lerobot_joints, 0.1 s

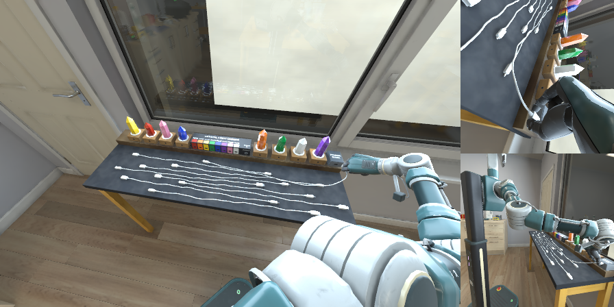R joints -45 47 64 62 105 -68 -122, 174 -727 91, 30 -41 -86, 80 60 0, 5, tips 16 32 125, 16 60 126, 7 44 64, -10 43 57, -21 41 52. Torso joints 774. Base. Head -35 48. Camera 114 -52 693, 55 -38 -75, -57 -82 0
{"j1.pos": -45.4, "j2.pos": 46.7, "j3.pos": 63.5, "j4.pos": 62.0, "j5.pos": 105.4, "j6.pos": -68.0, "j7.pos": -121.5, "grip.pos": 5, "thumb_x.pos": 16.0, "thumb_y.pos": 32.5, "thumb_z.pos": 124.6, "index_x.pos": 15.8, "index_y.pos": 59.8, "index_z.pos": 126.0, "middle_x.pos": 6.6, "middle_y.pos": 44.5, "middle_z.pos": 63.9, "ring_x.pos": -9.9, "ring_y.pos": 42.9, "ring_z.pos": 57.1, "little_x.pos": -21.4, "little_y.pos": 41.1, "little_z.pos": 51.8, "t1.pos": 773.7, "forward.pos": 0.0, "left.pos": 0.0, "turn_left.pos": 0.0, "pan.pos": -34.9, "tilt.pos": 48.0}

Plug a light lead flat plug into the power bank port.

{"j1.pos": -43.4, "j2.pos": 49.4, "j3.pos": 62.1, "j4.pos": 58.0, "j5.pos": 106.8, "j6.pos": -73.7, "j7.pos": -127.9, "grip.pos": 0, "thumb_x.pos": 16.7, "thumb_y.pos": 41.7, "thumb_z.pos": 122.2, "index_x.pos": 16.9, "index_y.pos": 50.2, "index_z.pos": 123.1, "middle_x.pos": 6.5, "middle_y.pos": 44.4, "middle_z.pos": 64.0, "ring_x.pos": -10.1, "ring_y.pos": 43.2, "ring_z.pos": 56.4, "little_x.pos": -21.0, "little_y.pos": 41.1, "little_z.pos": 51.9, "t1.pos": 773.7, "forward.pos": 0.0, "left.pos": 0.0, "turn_left.pos": 0.0, "pan.pos": -34.9, "tilt.pos": 48.0}
